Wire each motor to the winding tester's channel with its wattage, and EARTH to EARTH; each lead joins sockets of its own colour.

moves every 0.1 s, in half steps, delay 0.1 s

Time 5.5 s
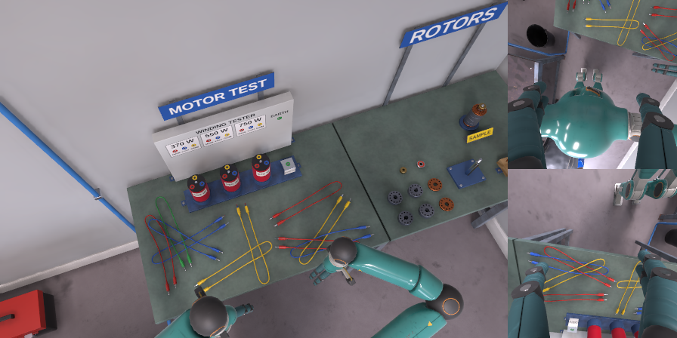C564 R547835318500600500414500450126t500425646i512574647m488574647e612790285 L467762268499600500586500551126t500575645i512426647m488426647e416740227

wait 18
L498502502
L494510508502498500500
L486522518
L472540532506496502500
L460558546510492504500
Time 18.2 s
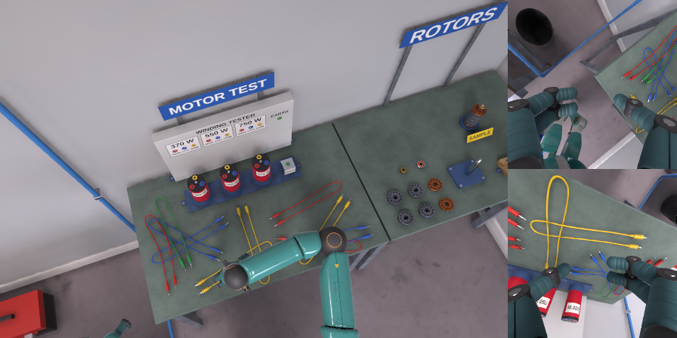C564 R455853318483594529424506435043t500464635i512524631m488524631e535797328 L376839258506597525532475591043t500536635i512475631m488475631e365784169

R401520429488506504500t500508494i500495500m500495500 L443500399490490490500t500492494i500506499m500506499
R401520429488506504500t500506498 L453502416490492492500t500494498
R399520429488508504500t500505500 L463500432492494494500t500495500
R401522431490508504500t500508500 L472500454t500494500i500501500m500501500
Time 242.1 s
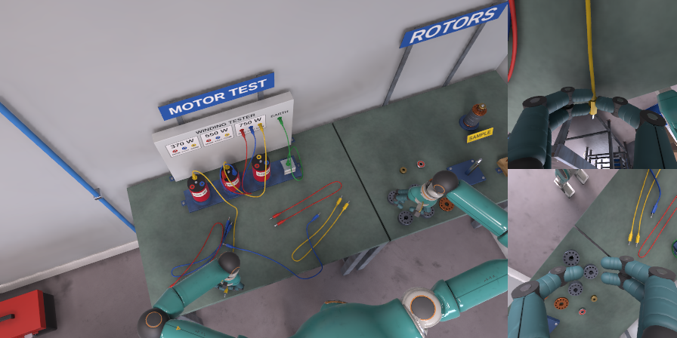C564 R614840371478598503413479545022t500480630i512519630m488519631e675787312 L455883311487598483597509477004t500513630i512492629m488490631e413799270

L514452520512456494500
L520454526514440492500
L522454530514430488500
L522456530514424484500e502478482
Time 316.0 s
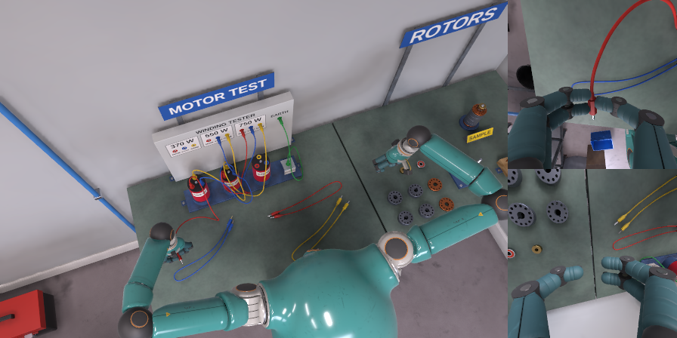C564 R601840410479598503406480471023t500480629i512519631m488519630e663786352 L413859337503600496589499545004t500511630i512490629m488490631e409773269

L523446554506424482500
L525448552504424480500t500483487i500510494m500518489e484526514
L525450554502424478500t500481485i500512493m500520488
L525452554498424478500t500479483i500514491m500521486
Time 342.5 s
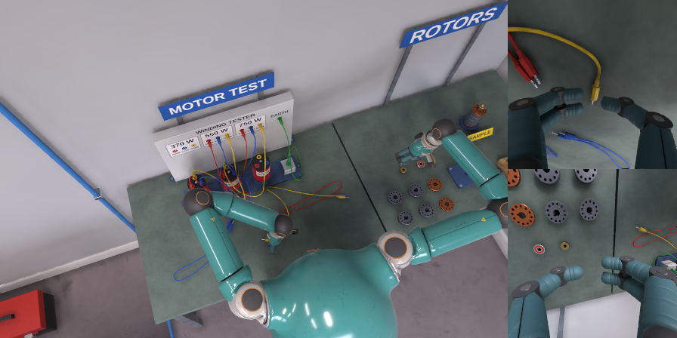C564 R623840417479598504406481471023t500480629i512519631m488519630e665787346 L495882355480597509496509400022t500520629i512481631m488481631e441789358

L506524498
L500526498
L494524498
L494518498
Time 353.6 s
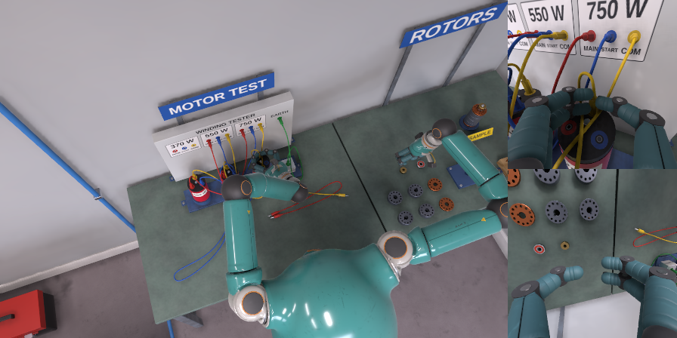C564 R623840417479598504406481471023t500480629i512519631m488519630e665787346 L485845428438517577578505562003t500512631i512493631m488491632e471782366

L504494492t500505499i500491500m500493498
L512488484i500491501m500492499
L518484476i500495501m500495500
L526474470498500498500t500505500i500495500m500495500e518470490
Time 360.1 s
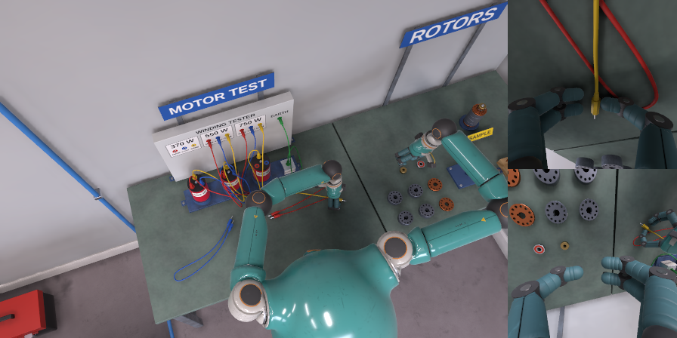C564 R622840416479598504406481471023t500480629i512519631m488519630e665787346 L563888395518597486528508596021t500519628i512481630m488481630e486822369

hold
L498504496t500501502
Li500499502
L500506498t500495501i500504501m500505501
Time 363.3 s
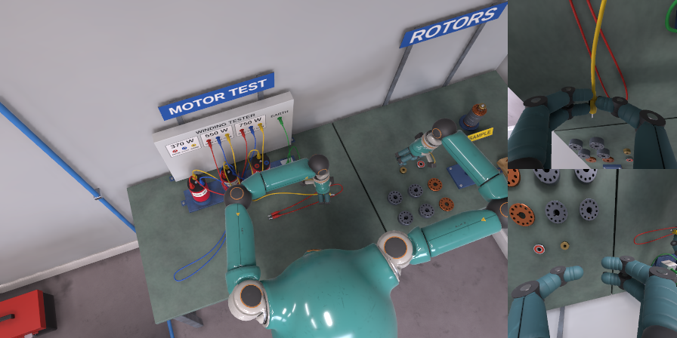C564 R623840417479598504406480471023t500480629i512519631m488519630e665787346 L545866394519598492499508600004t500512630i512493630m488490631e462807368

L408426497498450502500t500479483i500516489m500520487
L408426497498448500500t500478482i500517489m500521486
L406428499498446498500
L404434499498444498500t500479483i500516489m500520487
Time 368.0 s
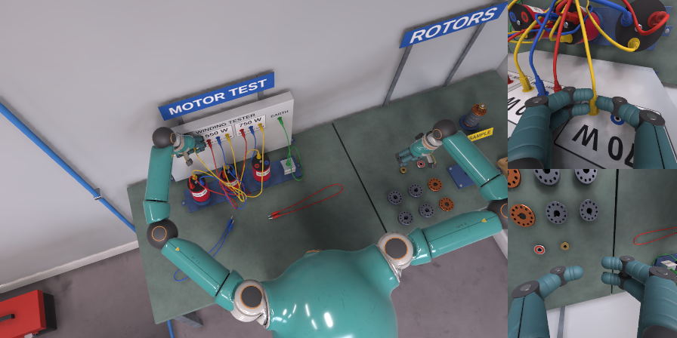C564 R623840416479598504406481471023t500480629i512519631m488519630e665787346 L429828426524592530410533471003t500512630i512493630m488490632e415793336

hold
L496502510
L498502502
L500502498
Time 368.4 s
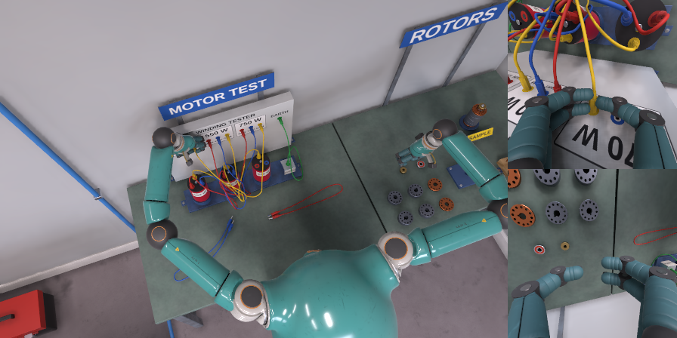C564 R623840416479598504406481471023t500480629i512519631m488519630e665787346 L429828426524592531410533471003t500512630i512493630m488490632e414793336

L502502496
hold
Lt500478483i500516489m500520487
Lt500477481i500518488m500522486
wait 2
R484502496 L500502498t500479483i500515489m500519487
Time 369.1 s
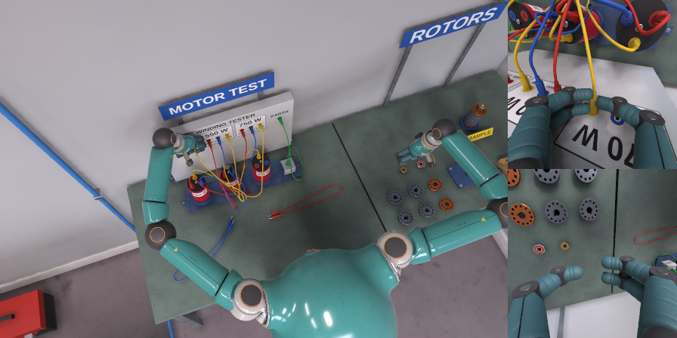C564 R623840417479598504406481471023t500480629i512519631m488519630e665787346 L429828425524592531410533471003t500512631i512493630m488490632e413793334

R466506490500502500500 L500500500t500488491i500506495m500510493
R438510481500506498500 L500498496t500500497i500495499m500498497
R414514475500510498500 L500494492t500505499i500491500m500494498
R394518473500512496500 L498484486i500491500m500493499e492488486
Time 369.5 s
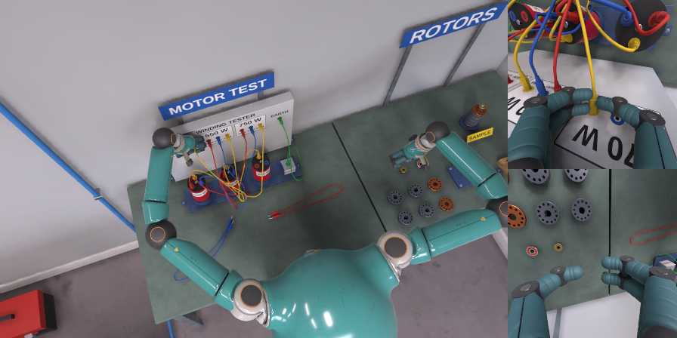C564 R615841414479598504406481473023t500480629i512519631m488519630e665786347 L429828425524592531410533471005t500513630i512492630m488490631e413793334

R382520473500514496500 L496474482i500494501m500495501e494482484
R376520479502514496500 L496468474t500505500i500495500m500495500
R376518487502516498500 L496464464i500497500m500497500
R376518485500516498500e439498597 L493470446t500502500
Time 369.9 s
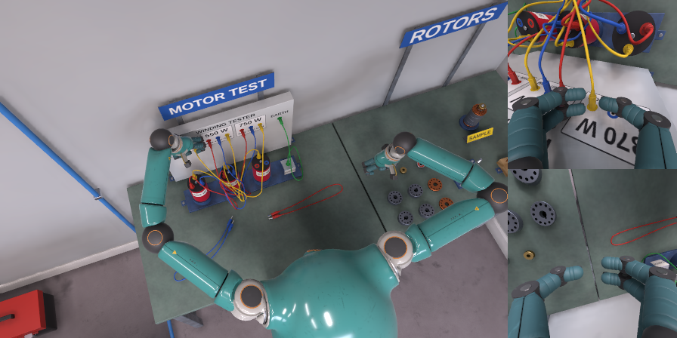C564 R590845409483598507403484482023t500480629i512519631m488519630e660786359 L428823421524592531410533471018t500518629i512483630m488483630e412790331

R376518481502516498500e423496599 L489480430498502502500
R378516475502516498500e415494593 L477504414494502502500
R380520469502518498500 L467524406492502504500
R380520467502518496500 L461534400492502504500
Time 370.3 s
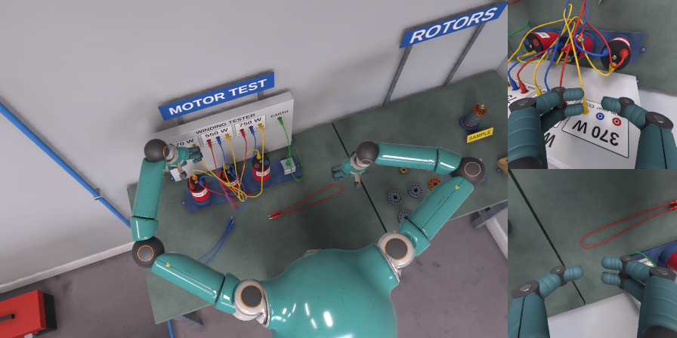C564 R563849405486599509401486493023t500480629i512519631m488519630e644786381 L426819407523593529410532471022t500520629i512481630m488481630e406788318

R380520463502518498500 L461536400492502504500
R382522457504518498500e367496563 L461536400492502504500
R386524453504518498500e361496549 L461534400492502504500
R386524451504518498500e354500534 L461534400490502504500
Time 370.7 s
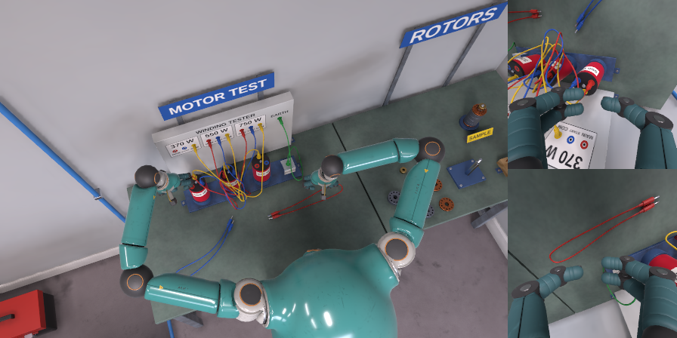C564 R534855395490599514401489508023t500480629i512519631m488519630e609785400 L416828382520595523408527471022t500520629i512481630m488481630e400788292

R387524449504518498500 L461536402490502504500
R384524453504518498500 L461534404492502504500
R382524457502518498500 L465534408494502504500
R380522459504516500500e360510477 L471528422494502504500
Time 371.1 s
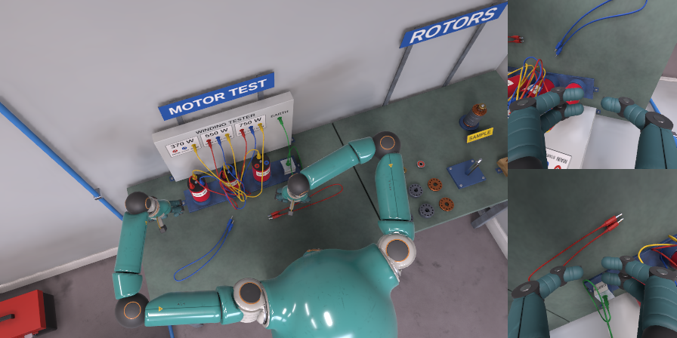C564 R509860384495598517403491521023t500480629i512519631m488519630e576788401 L407836360518597518407522470022t500520629i512481630m488481630e403785273

R380522461504514500500e368512465 L475522438
R378520465504514500500e374520455 L482514456
R376520465504514500500e379522443 L488508472
R380524465504514500500e385528433
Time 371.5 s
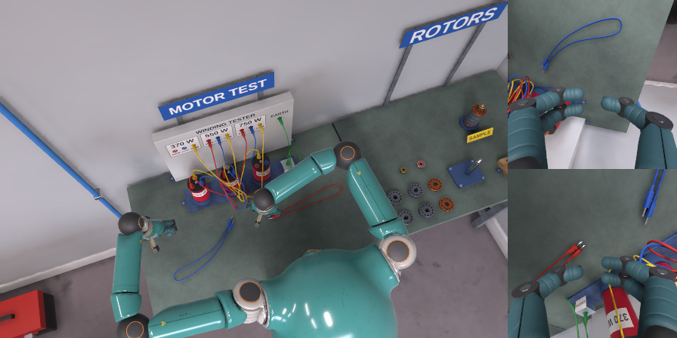C564 R486864377498598520405491531023t500480629i512519631m488519630e554790395 L403839349516597516407520471022t500520629i512481630m488481630e406783265

R382524467504512500500e395534425 L498500498
R402536473502510500500e415540429
R430548479502508502500e435542441
R462544490
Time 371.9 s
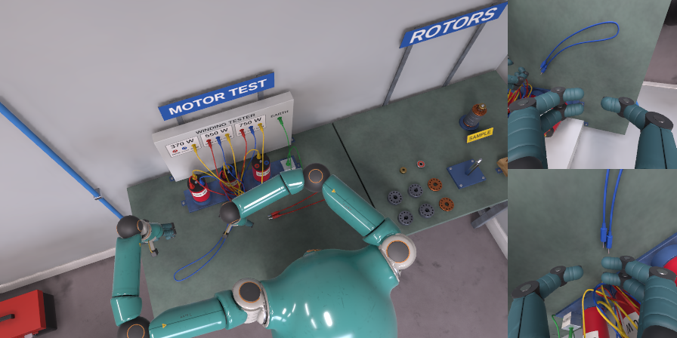C564 R462870370501598522409492540023t500480629i512519631m488519630e531798379 L402840347516597515407520471022t500520629i512481630m488481630e406783264

R486534498
R496518502
R500510500
R500504500500500500500
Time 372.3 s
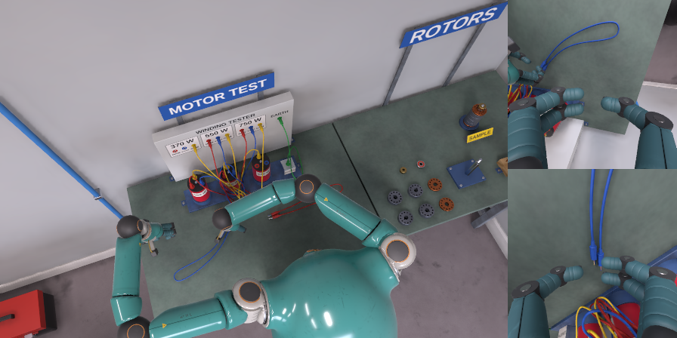C564 R456878368501597522409491542023t500480629i512519631m488519630e526803374 L402840347516597515407520471022t500520629i512481630m488481630e406783264

hold
hold
R498506498
R496514496
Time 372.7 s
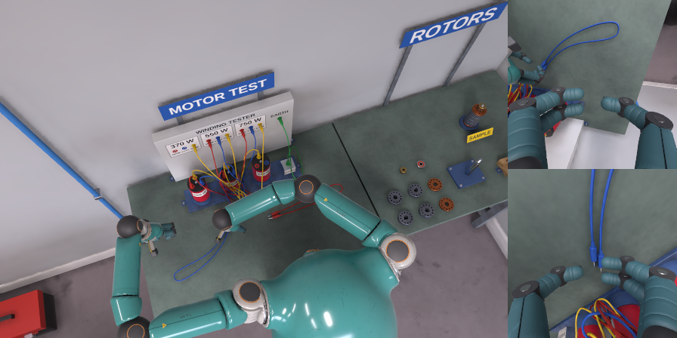C564 R456878368501597522409491542023t500480629i512519631m488519630e526803374 L402840347516597515407520471022t500520629i512481630m488481630e406783264

R496524492500498500500
R494530492500496500500
R496528494
R498520496
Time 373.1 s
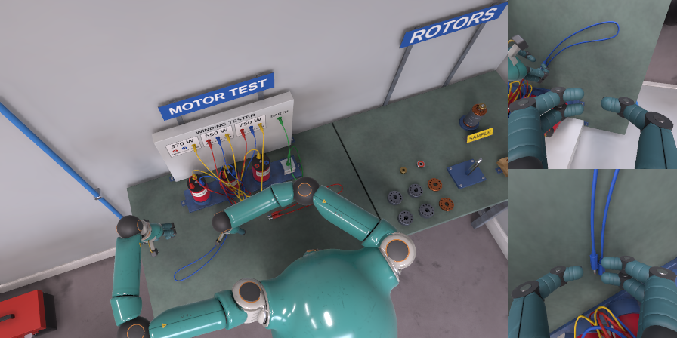C564 R455883367501597522409491540023t500480629i512519631m488519630e525807373 L402840347516597515407520471022t500520629i512481630m488481630e406783264

R500514500
R500510500
R504506498
R506502496
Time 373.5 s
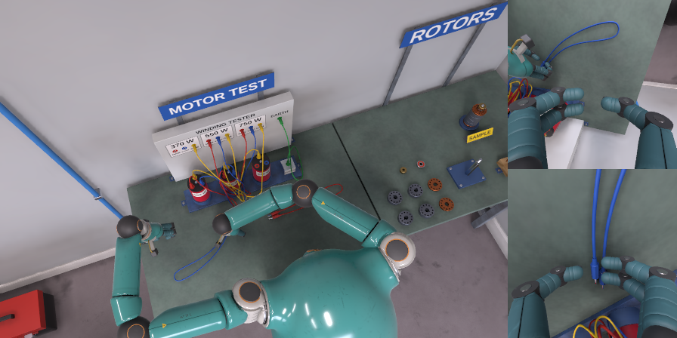C564 R455886367500597522409491540023t500480629i512519631m488519630e525809372 L402840347516597515407520471022t500520629i512481630m488481630e406783264

R510502496
R510504496
R512504496m500500501
R512506496i500499500
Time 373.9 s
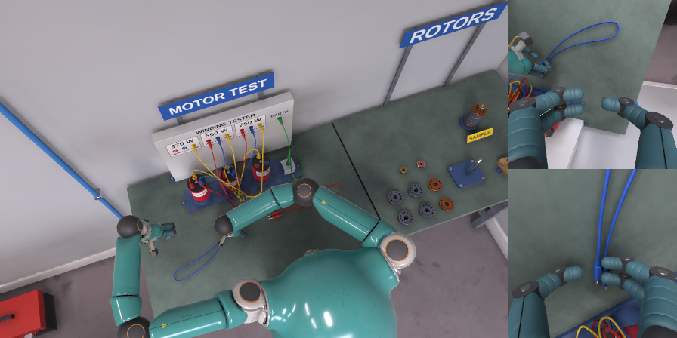C564 R457887366500597522409491540022t500480629i512520631m488519630e526808373 L402840347516597515407520471022t500520629i512481630m488481630e406783264

R512508496
R514508494
R514506496m500502502
R514506494i500498500m500502502e504492504
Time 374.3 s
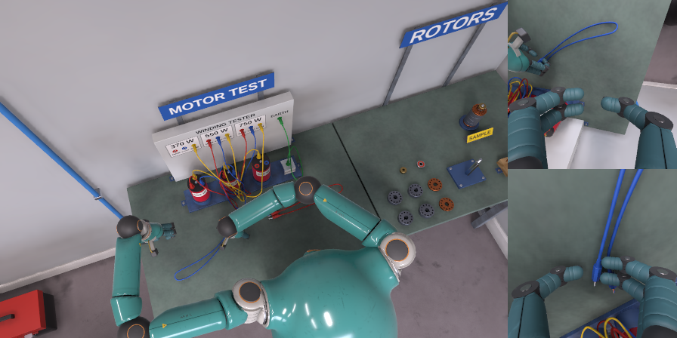C564 R459887365500597523409490540022t500480629i512520631m488518630e527808375 L402840347516597515407520471022t500520629i512481630m488481630e406783264

R516504492500500498500m500502501
R516504492m500502501
R510498496i500496499
R504490500m500501500
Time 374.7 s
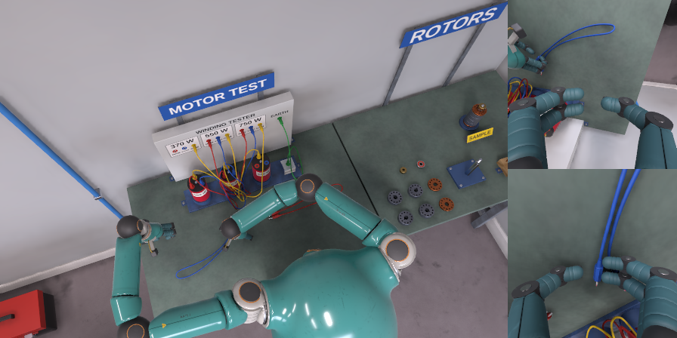C564 R462887363500597523409490540024t500480629i512521631m488520631e528806377 L402840347516597515407520471022t500520629i512481630m488481630e406783264

R500480504m500500499
R498474508i500501500m500499499
R500474512
R500478512
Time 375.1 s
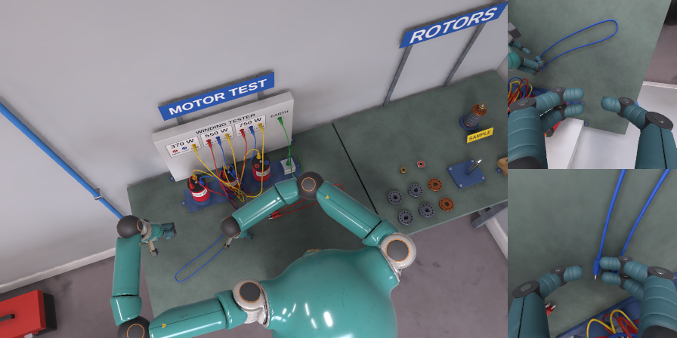C564 R463884364500597523409491540022t500480629i512518630m488520631e529804377 L402840347516597515407520471022t500520629i512481630m488481630e406783264

R502486510
R500492506
R500496502
hold
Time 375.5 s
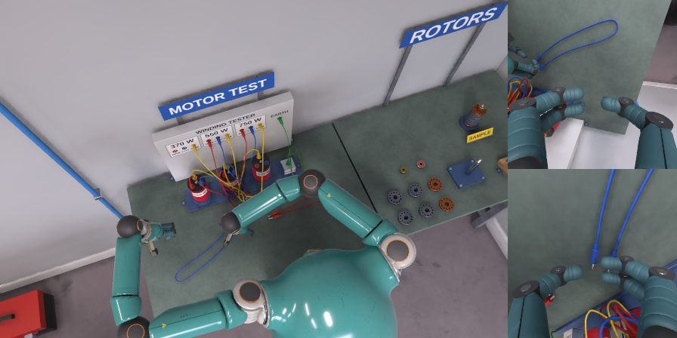C564 R463880366500597523409491540023t500480629i512519630m488519631e530803378 L402840347516597515407520471022t500520629i512481630m488481630e406783264

hold
R498502500500504500500
R496506498500510500500
R494510496500514500500
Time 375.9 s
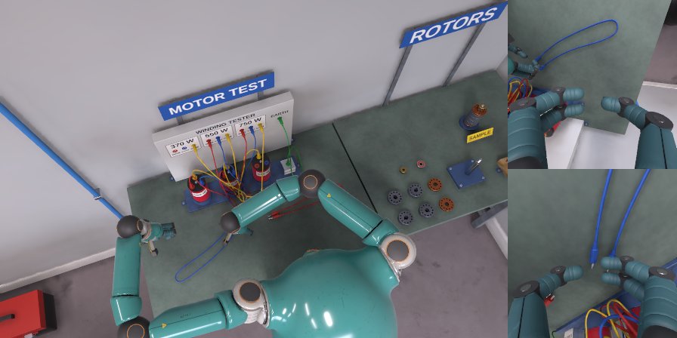C564 R463880366501597523410491542023t500480629i512519630m488519631e530803378 L402840347516597515407520471022t500520629i512481630m488481630e406783264

R492510496500516500500
R490508494500514500500
R490504492500514500500
R492508494500512500500
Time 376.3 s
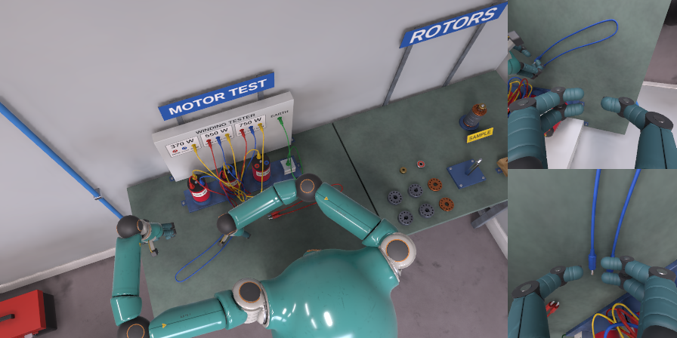C564 R461882365504597522416491553023t500480629i512519630m488519631e527805375 L402840347516597515407520471022t500520629i512481630m488481630e406783264

R496520496
R500526502
R502522506
R502518506
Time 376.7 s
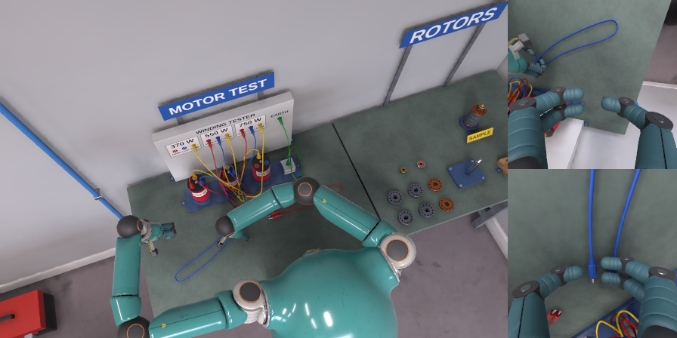C564 R460887365505597522417492555023t500480629i512519630m488519631e526808374 L402840347516597515407520471022t500520629i512481630m488481630e406783264

R504512504
R506510500
R506508498
R508508496
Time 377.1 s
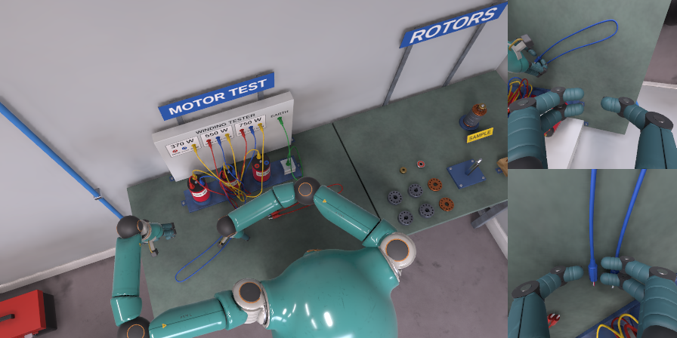C564 R461888365504597522417491555022t500480629i512519630m488518629e527809374 L402840347516597515407520471022t500520629i512481630m488481630e406783264

R510508494m500502502
R512508492 L500500500
R514508490i500499501m500502502
R512508492t500498502
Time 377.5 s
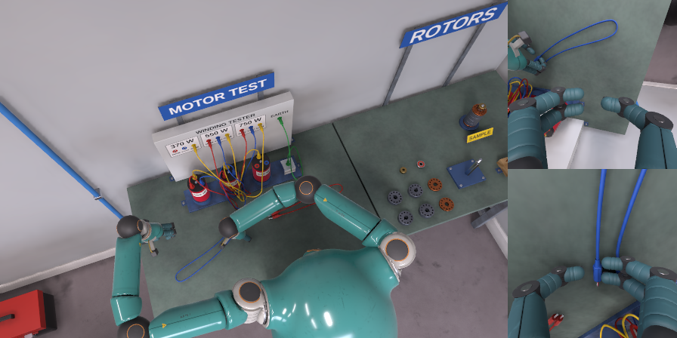C564 R463888364504597522417491555021t500481628i512520630m488519631e527808375 L402840347516597515407520471022t500520629i512481630m488481630e406783264

R508508494
hold
R504506496t500497503i500498502m500499499
Rt500503502i500495501m500493499
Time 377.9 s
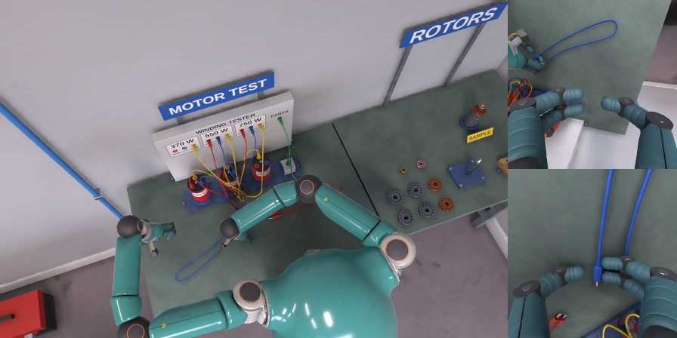C564 R463888363504597522417491555021t500481628i512520630m488520632e528808376 L402840347516597515407520471022t500520629i512481630m488481630e406783264

Rt500503501
R502506496t500503500i500495500m500494499
Rt500503501i500496501m500494500
Ri500496501m500495500
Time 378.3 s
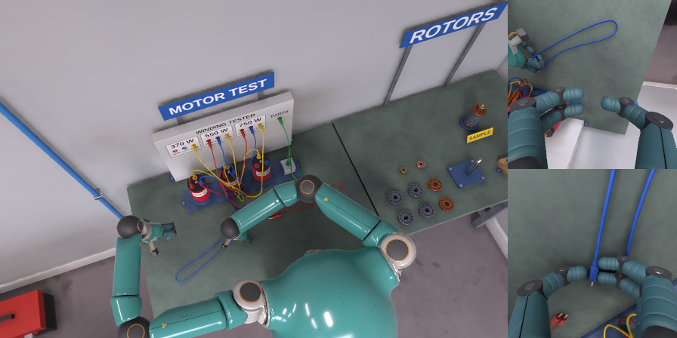C564 R464888363504598522417491555013t500484629i512515630m488514631e528808376 L402840347516597515407520471022t500520629i512481630m488481630e406783264

Rt500502501i500496501m500495500
R500504498t500503501i500496501m500495500
Rt500499500i500501501m500499500
Rt500502498i500499499m500497498
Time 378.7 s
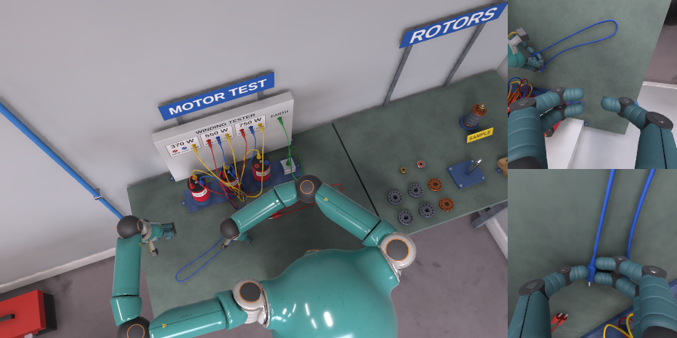C564 R464888363504597522417491555007t500486630i512512630m488509632e528808376 L402840347516597515407520471022t500520629i512481630m488481630e406783264

Rt500505496i500496498m500495496
Rt500508495i500494497m500493495
Rm500494496
Rt500508496i500495498m500492496
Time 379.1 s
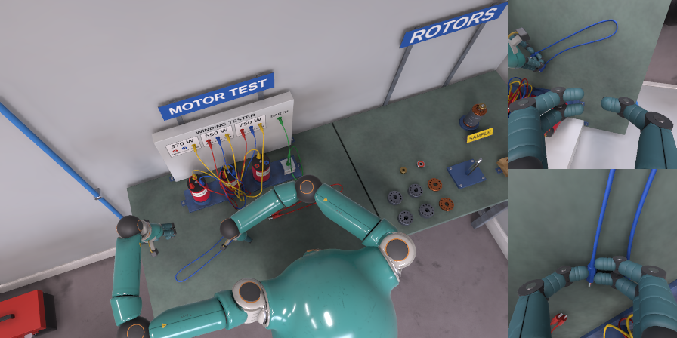C564 R464888363504597522417491555006t500487629i512510629m488509630e528808376 L402840347516597515407520471022t500520629i512481630m488481630e406783264

Ri500495498
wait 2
R500498500t500514492i500490495m500487493
R500494500t500520486i500484491m500482489
R500484500i500485491
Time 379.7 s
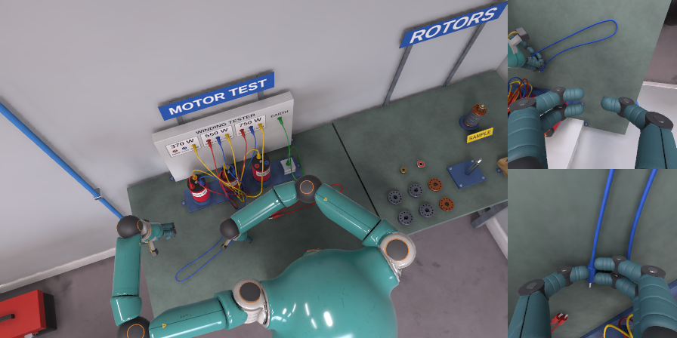C564 R464888363505597522417492555005t500488629i512510629m488509630e528808376 L402840347516597515407520471022t500520629i512481630m488481630e406783264

R502474502t500516489i500487493m500484491
R508462508502504506500t500515490i500488494m500485492
R514456518504510514500
R522452532506516524500t500516489i500488493
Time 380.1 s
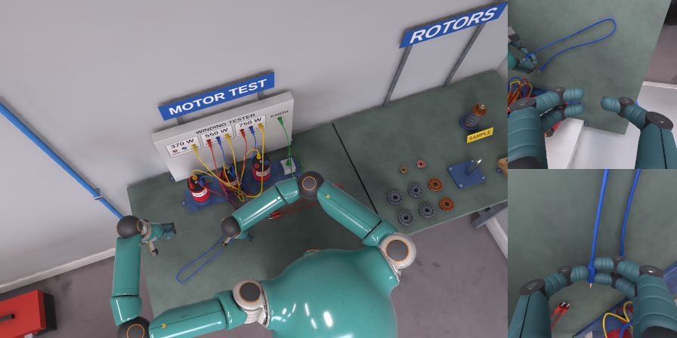C564 R465881364502597523418488557004t500488629i512509630m488509631e529805378 L402840347516597515407520471022t500520629i512481630m488481630e406783264

R532452546508522532500
R539448556508530544500
R543446560507534554500
R545444562503534560500e615474559
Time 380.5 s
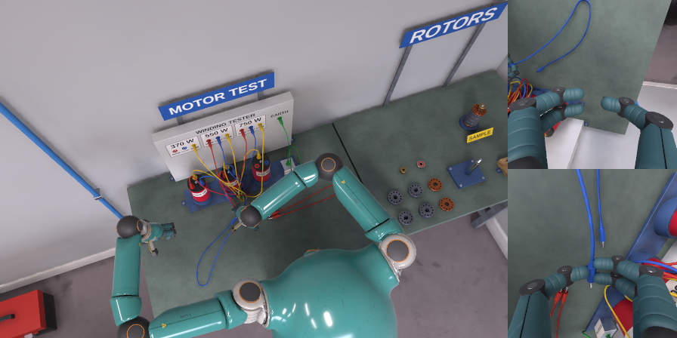C564 R471870375479593530437464569004t500488629i512509630m488509631e544796390 L402840347516597515407520471022t500520629i512481630m488481630e406783264

R545446560497534562500e623494553
R543448560493532564500e634514547
R541448560489530566500
R541446560485528568500
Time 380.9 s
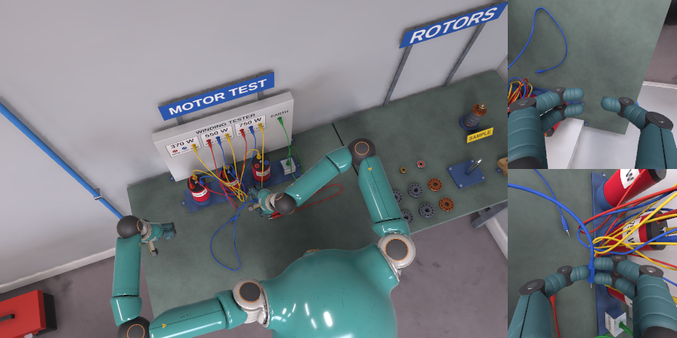C564 R480858389447576537478445581004t500488629i512509630m488509631e571795402 L402840347516597516407520471022t500520629i512481630m488481630e406783264

R541448562483524568500t500517488i500487492m500484490
R539446564479520568500t500519487i500485491m500482489e636566495
R539446564477516568500t500521484i500484489m500481487e634564483
R541444568477510566500t500522484i500483489m500480487e622564469
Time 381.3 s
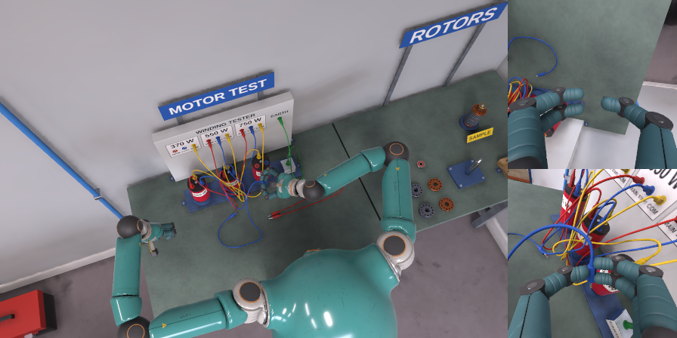C564 R489845402422548539519458589004t500488629i512509630m488509631e601807405 L402840347516597515407520471022t500520629i512481630m488481630e406783264

R539446570477506562500
R521466570480502548500e562576469
R499494564486500532500e520582480
R486508544494500518500t500520484e494566490
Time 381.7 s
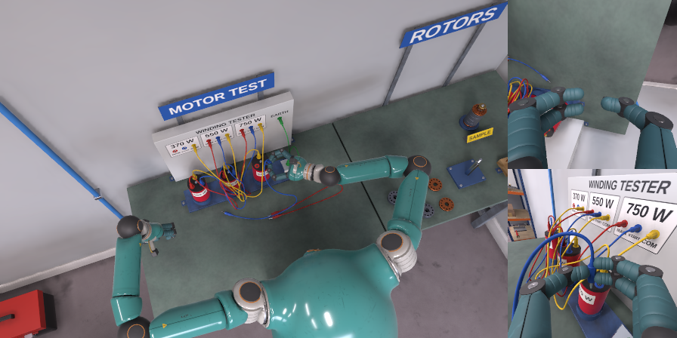C564 R495836417409521537534483592004t500488629i512509631m488509631e622821398 L403840347516597515407520471022t500520629i512481630m488481630e406783264

R484512522t500519486i500485490m500481489e486542496
R488510508500502502500t500516489i500487492m500484491e488520500
R494508504e492512500
R496504502
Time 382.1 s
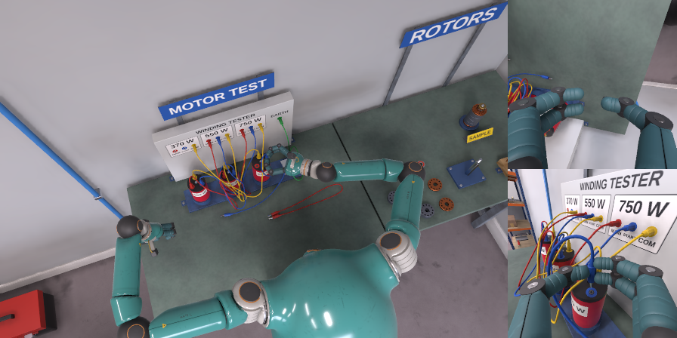C564 R492838422409516537535487593004t500488630i512509631m488509631e621831397 L402840347516597515407520471022t500520629i512481630m488481630e406783264

hold
hold
hold
hold
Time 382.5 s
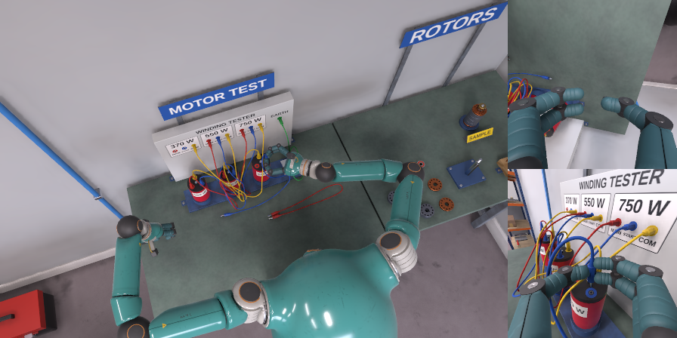C564 R492838422409516538536486592004t500488630i512509631m488509631e620832397 L402840347516597515407520471022t500520629i512481630m488481630e406783264

hold
R500500498
hold
hold
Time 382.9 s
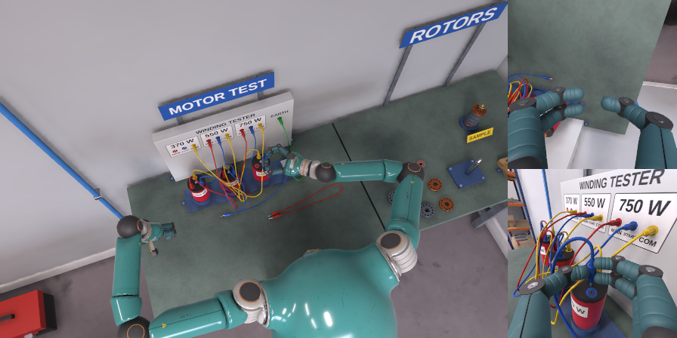C564 R492838422409516538536486592004t500488630i512509631m488509631e620832397 L402840347516597515407520471022t500520629i512481630m488481630e406783264

hold
hold
hold
hold
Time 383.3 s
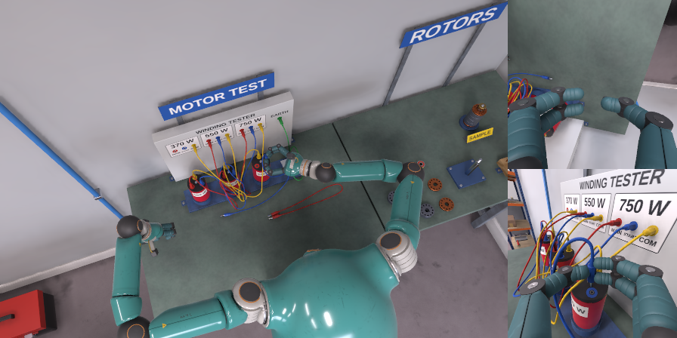C564 R492838422409516538536486592004t500488630i512509631m488509631e620832397 L402840347516597515407520471022t500520629i512481630m488481630e406783264

hold
hold
R500506502500500504500
R502512504500500508500
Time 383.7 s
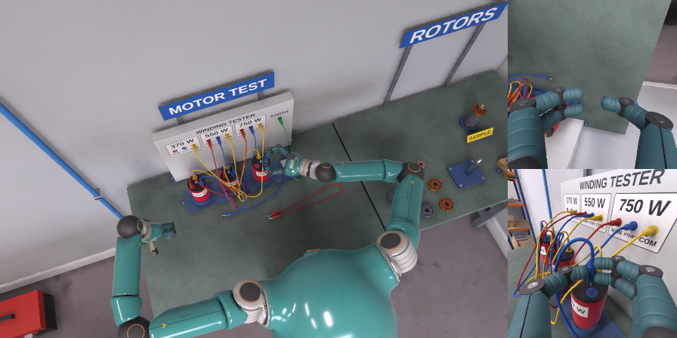C564 R492838422409516538536486592004t500488630i512509631m488509631e620832397 L402840347516597515407520471022t500520629i512481630m488481630e406783264

R502518506498500508500
R502516506500500508500
R500514502
R500512500
